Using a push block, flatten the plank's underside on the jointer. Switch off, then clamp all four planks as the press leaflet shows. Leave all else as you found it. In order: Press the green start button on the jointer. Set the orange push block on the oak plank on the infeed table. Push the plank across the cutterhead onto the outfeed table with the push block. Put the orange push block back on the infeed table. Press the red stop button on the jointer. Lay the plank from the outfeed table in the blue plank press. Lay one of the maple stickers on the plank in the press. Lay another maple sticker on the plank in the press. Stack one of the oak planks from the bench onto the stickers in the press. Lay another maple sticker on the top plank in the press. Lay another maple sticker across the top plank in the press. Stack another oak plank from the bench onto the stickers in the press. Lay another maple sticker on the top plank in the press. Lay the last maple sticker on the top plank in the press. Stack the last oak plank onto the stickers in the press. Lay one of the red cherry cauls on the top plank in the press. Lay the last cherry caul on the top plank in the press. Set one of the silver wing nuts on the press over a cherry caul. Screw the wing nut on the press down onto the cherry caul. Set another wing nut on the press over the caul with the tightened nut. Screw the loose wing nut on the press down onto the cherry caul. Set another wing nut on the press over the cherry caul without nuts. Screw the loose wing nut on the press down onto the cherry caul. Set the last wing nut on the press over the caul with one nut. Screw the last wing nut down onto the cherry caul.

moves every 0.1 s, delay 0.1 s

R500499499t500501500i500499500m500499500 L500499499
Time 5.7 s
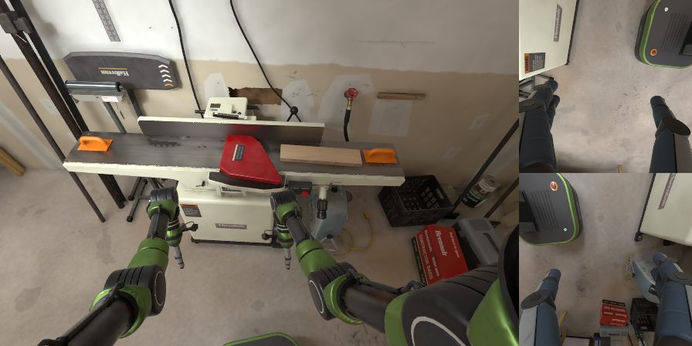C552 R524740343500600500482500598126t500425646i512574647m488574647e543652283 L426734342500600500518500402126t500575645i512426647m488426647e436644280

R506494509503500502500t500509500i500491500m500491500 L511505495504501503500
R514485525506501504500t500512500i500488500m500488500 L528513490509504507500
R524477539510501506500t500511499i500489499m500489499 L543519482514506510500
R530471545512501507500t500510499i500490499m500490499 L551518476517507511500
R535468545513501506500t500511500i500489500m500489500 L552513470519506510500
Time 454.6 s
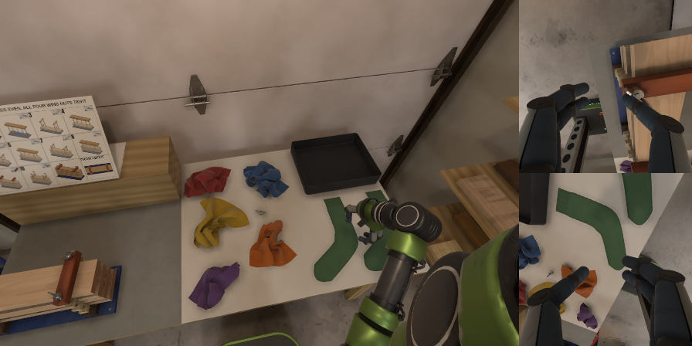C552 R575681335497599514558513420046t500468645i512531646m488531647e546657243 L289688265500600500508500600044t500530645i512469647m488469647e372625239

L495500524
L506499523t500503500
L516499519t500505501
L523499512t500507501
L527500503t500508501
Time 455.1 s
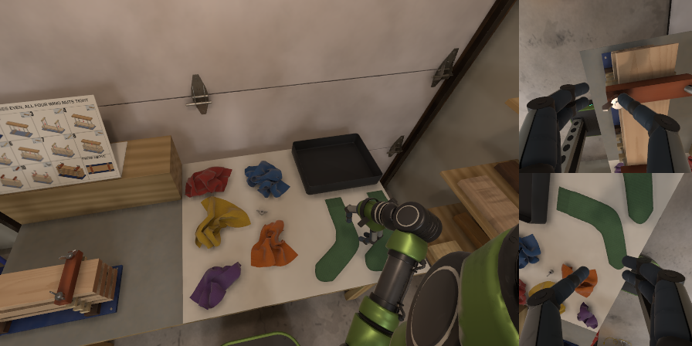C552 R576681335497599514558513420046t500468645i512531646m488531647e548657243 L292688273499600500507500600042t500528645i512469647m488469647e376627242

L525500493t500508501
L520500485t500506501
L511499479
L502499476
L493499478t500498499
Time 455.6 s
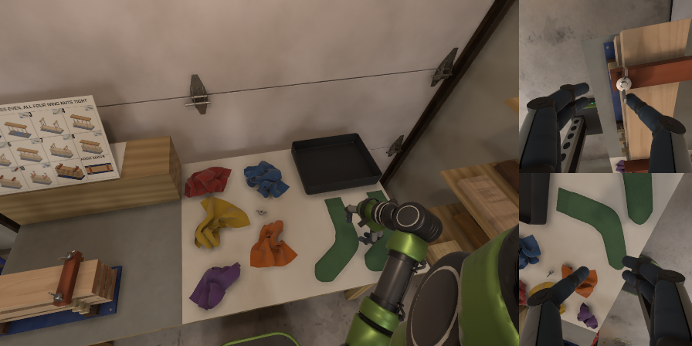C552 R576681335497599514558513420046t500468645i512531646m488531647e547657243 L296688268499600500507500600052t500538646i512469647m488469647e381634239

L485500483t500495499
L480499491t500494499
L477499499t500493499
L474499508t500493500
L480500517t500496500
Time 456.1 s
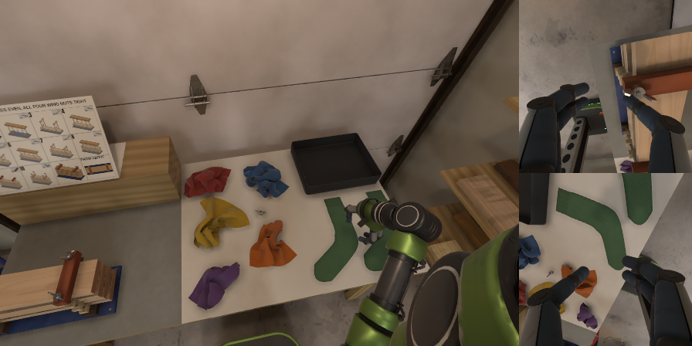C552 R575681335497599514558513420046t500468645i512531646m488531647e546657243 L290688265500600500508500600046t500532645i512469647m488469647e373626239

L489500522
L500500524
L511499522t500504501
L519499517t500506501
L525500509t500508501
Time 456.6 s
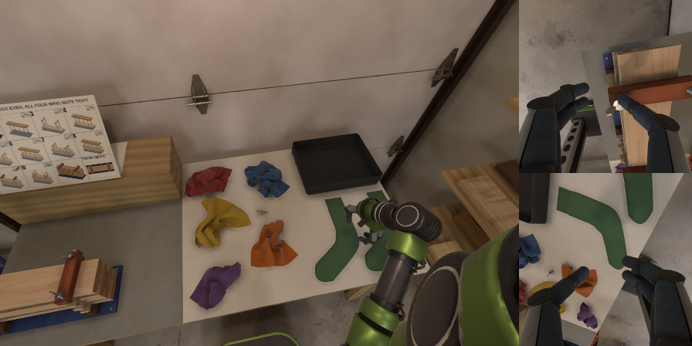C552 R576681335498599514558513420046t500468645i512531646m488531647e548657243 L290688272500600500507500600041t500527645i512469647m488469647e375626242

L527500499t500508501
L524499490t500507501
L518499482
L507499477
L498499475t500498500
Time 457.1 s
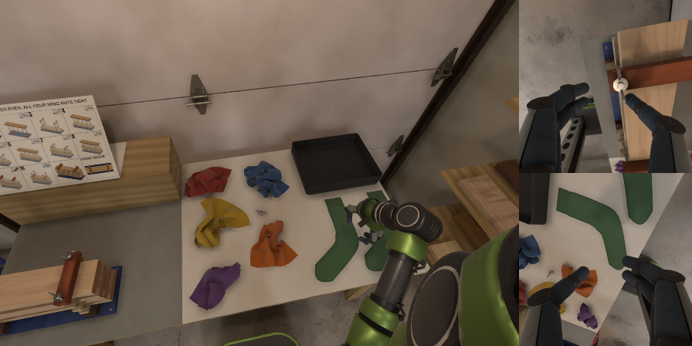C552 R576681335497599514558513420046t500468645i512531646m488531647e547657243 L297688269499600500507500600051t500537646i512469647m488469647e382634240

L489499479t500496500
L482499485t500495499
L477498494t500494499
L474498503t500494499
L478499513t500496500
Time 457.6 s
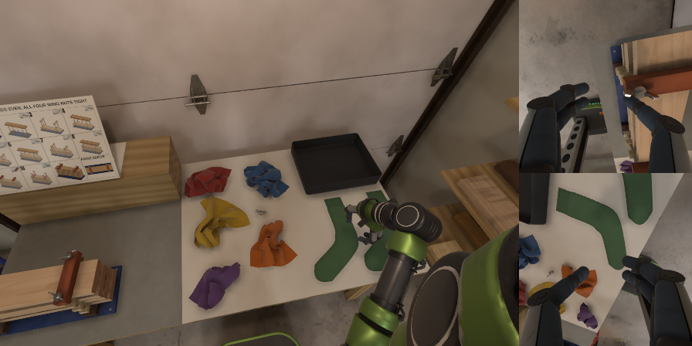C552 R576681335497599514558513420046t500468645i512531646m488531647e547657243 L290689264500600500508500600047t500533645i512469647m488469647e374627239

L484499520
L495499524t500499500
L504498525t500502500
L508499519
Lt500506501
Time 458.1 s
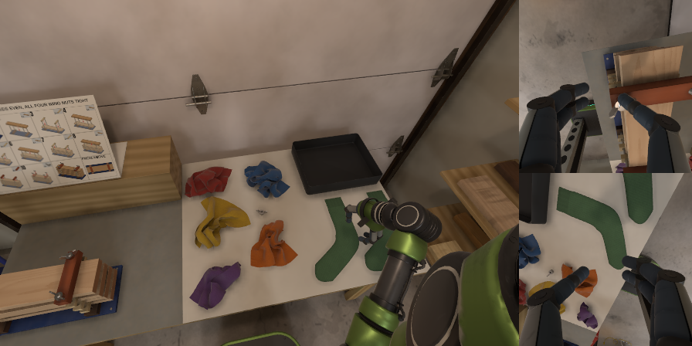C552 R576681335497599514558513420046t500468645i512531646m488531647e548657243 L288688272500600500507500600041t500526644i512469647m488469647e373624242

Lt500507501
Lt500506501
Lt500505501
Lt500504501
hold
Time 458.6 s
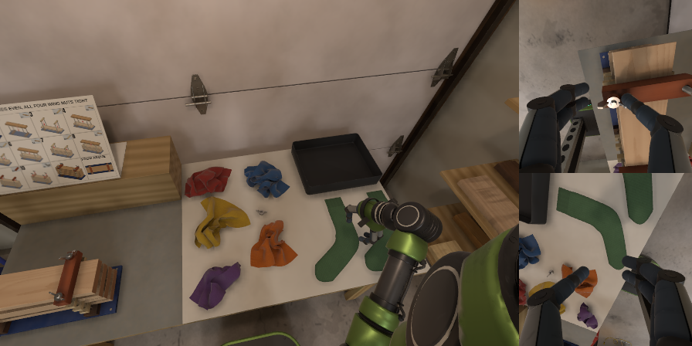C552 R576681335497599514558513420046t500468645i512531646m488531647e548657243 L289689273500600500507500600047t500533646i512469647m488469647e373625243

L507498502
L512499504
L517499503t500502500
L518499501
L514498499
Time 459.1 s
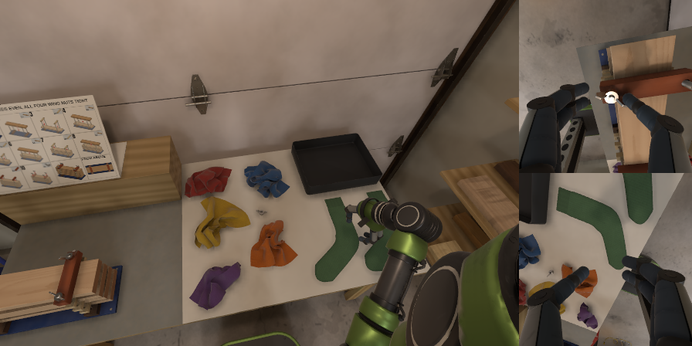C552 R576681335497599514558513420046t500468645i512531646m488531647e548657243 L293689274500600500507500600049t500534646i512469647m488469647e377629243

L509498498t500500499
L505499498t500499499
Lt500498499
Lt500497500
Lt500497500
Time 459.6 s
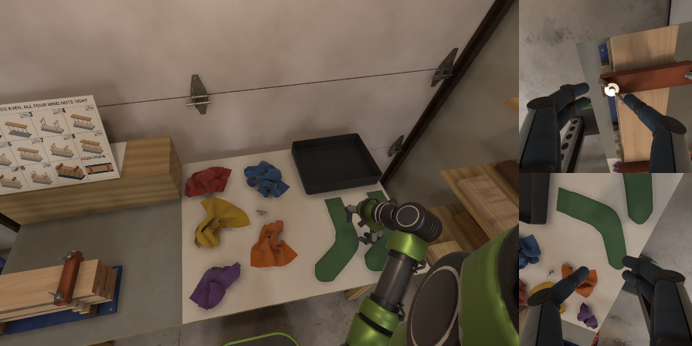C552 R576681335497599514558513420046t500468645i512531646m488531647e548657243 L294689274500600500507500600049t500535645i512469647m488469647e379631242

L502498498t500496500
L506498495t500496500
L510498491t500496500
L512499487t500495500
L511499485
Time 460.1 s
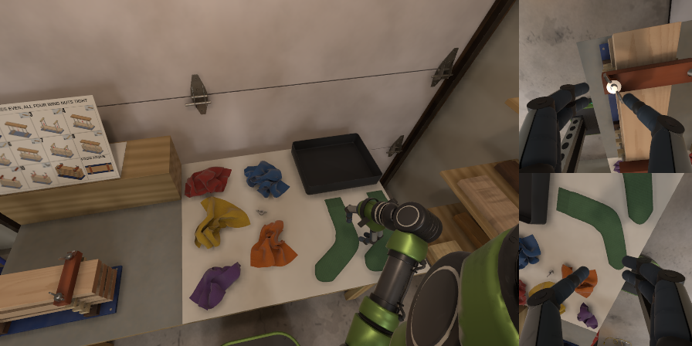C552 R576681335497599514558513420046t500468645i512531646m488531647e548657243 L296688272500600500507500600048t500533646i512469647m488469647e381633241

L508499487
L505499491t500496499
hold
Lt500495499
hold
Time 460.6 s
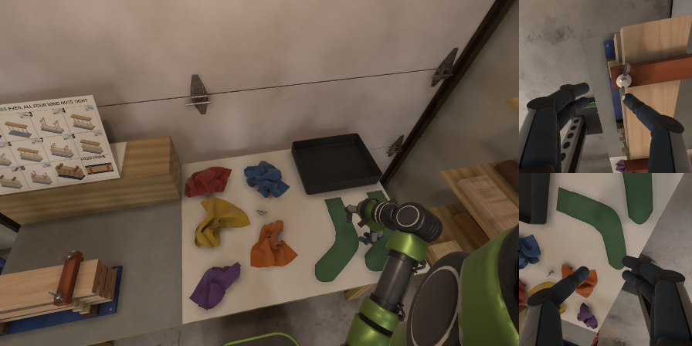C552 R576681335497599514558513420046t500468645i512531646m488531647e547657243 L298689269500600500507500600048t500533646i512469647m488469647e383634240

hold
L501499492t500494499
L500499488
L498499485
L496499484
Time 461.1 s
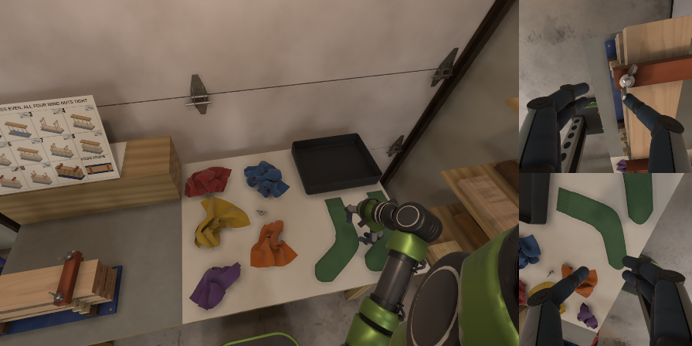C552 R576681335497599514558513420046t500468645i512531646m488531647e547657243 L297689267500600500507500600048t500533646i512469647m488469647e382634239

Lt500493499
L497499490t500492498
hold
Lt500491498
hold
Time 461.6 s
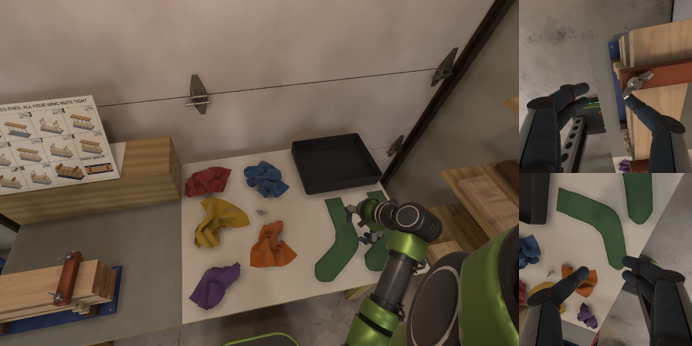C552 R576681335497599514558513420046t500468645i512531646m488531647e547657242 L296689265500600500508500600049t500534645i512469647m488469647e381633238

Lt500490499
L500498496
Lt500489498
L499498495
L496499493t500489498
L493498491t500489498
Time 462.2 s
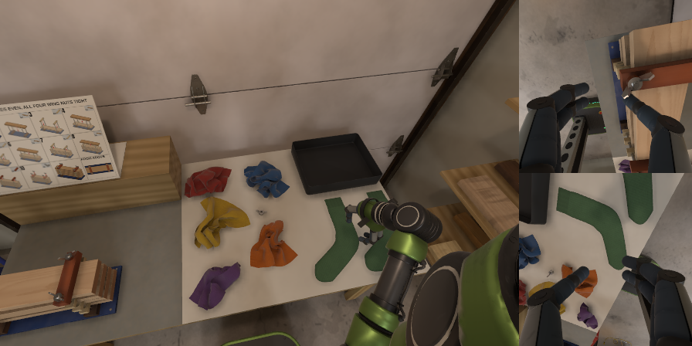C552 R576681335497599514558513420046t500468645i512531646m488531647e547657242 L296689265500600500508500600048t500534645i512469647m488469647e381633238

L491498490t500488498
L491498491
hold
hold
Lt500487498
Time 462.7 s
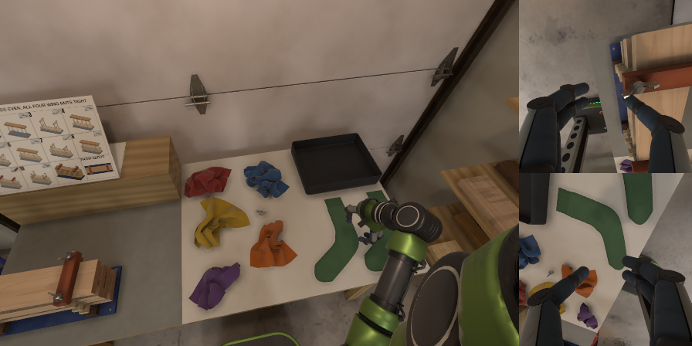C552 R576681335497599514558513420046t500468645i512531646m488531647e547657242 L294689264501600500509500600048t500534646i512469647m488469647e378631238

hold
hold
hold
hold
L494498495
L492498495
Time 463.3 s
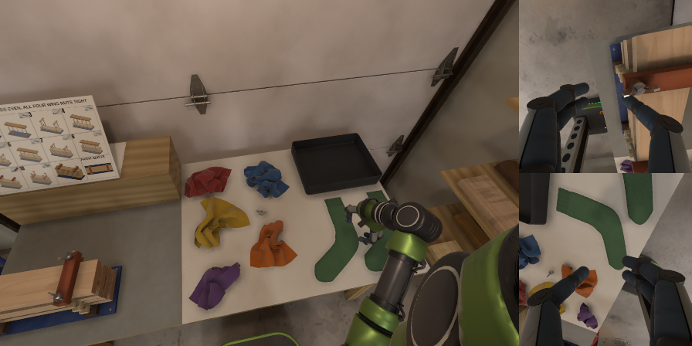C552 R576681335497599514558513420046t500468645i512531646m488531647e547657242 L294689264500600500509500600046t500532646i512469647m488469647e378631238

L491498495
hold
hold
hold
Lt500490498
hold
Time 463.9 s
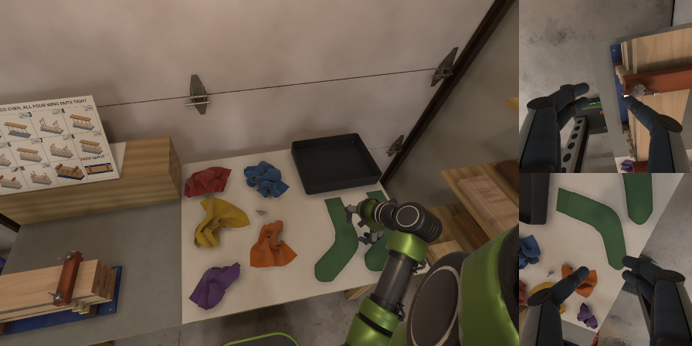C552 R576681335497599514558513420046t500468645i512531646m488531647e546657242 L293689263501600500509500600045t500531646i512469647m488469647e376630238

L495498495t500491498
L499498496
L504498498
L508498501
L511495504t500494498
L510479505t500498499
L508464504t500506501
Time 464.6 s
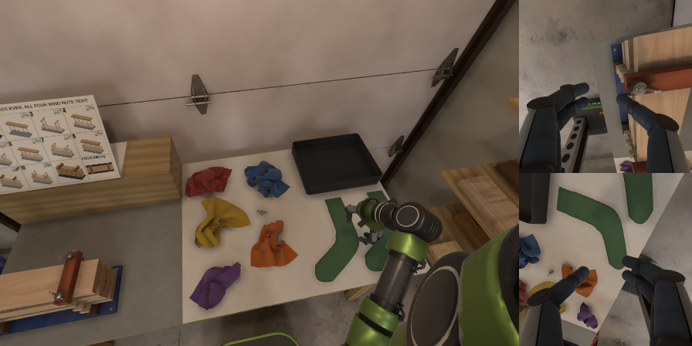C552 R576681335498599514558513420046t500468645i512531646m488531647e548657243 L296688265500600500508500600037t500523644i512469647m488469647e381633239

L504464502t500508502
Lt500507502
Lt500504501
hold
hold
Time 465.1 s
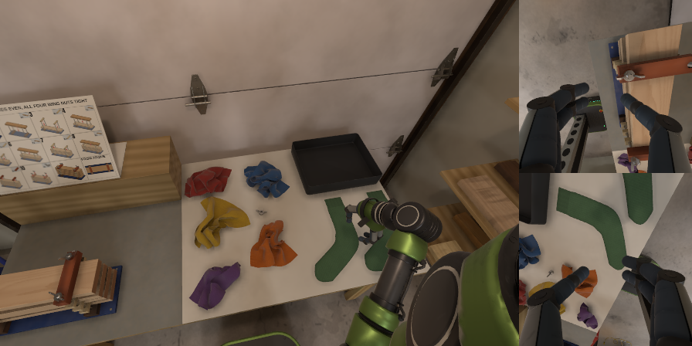C552 R576681335497599514558513420046t500468645i512531646m488531647e547657243 L297679265500600500507500600045t500531646i512469647m488469647e381633239

hold
hold
B500495498
B501485494
B502474490
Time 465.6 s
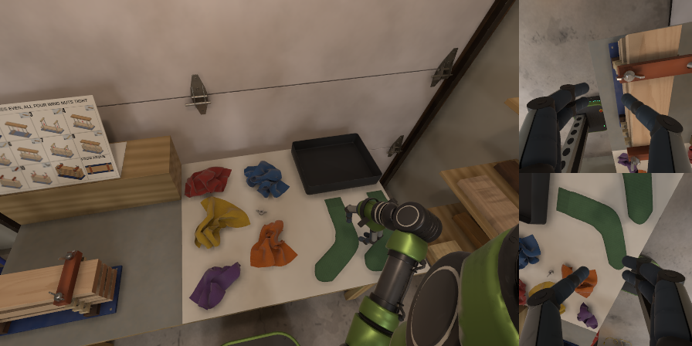C552 R577681335498599514558513420046t500468645i512531646m488531647e550657244 L298679266500600500507500600046t500532646i512469647m488469647e383633239

B503464486
B503454482
B503446478
B503441476
B504437475
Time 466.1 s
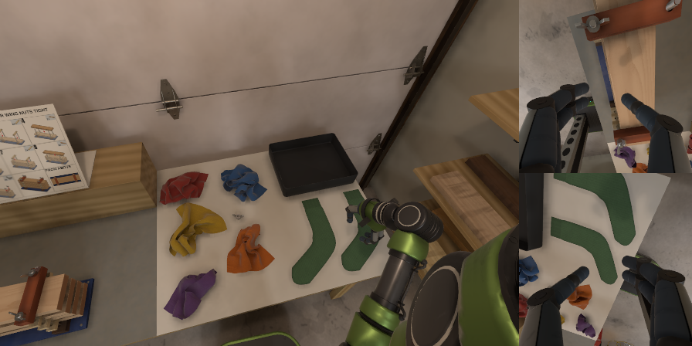C552 R577681335497599514558513419046t500468645i512531646m488531647e548657243 L297678265500600500507500600046t500532646i512469647m488469647e382634238

B504434474
B504433473
L501498499 B503433472
B503435473
B503439476
